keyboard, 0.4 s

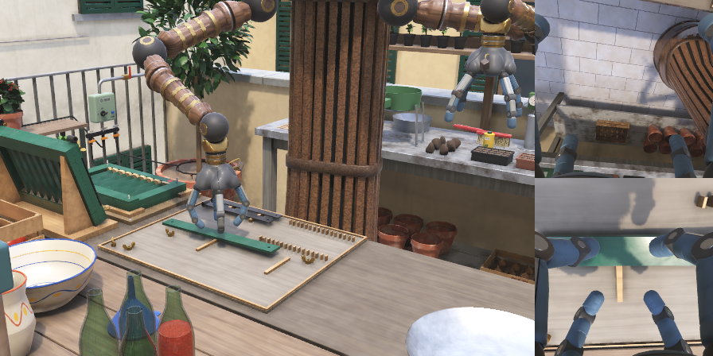R -136 657 1611, 3 100 -2, 16 -3 -99, 81, tips 0 -50 179, 51 0 179, 0 51 179, -51 0 179. L 592 324 1584, 0 100 0, -95 0 -30, 195, tips 0 110 179, 110 0 179, 0 -110 179, -110 0 179. Base. Camera 728, 0 31 95, 100 -1 0

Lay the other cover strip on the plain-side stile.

R> d7 f12 w9 x1
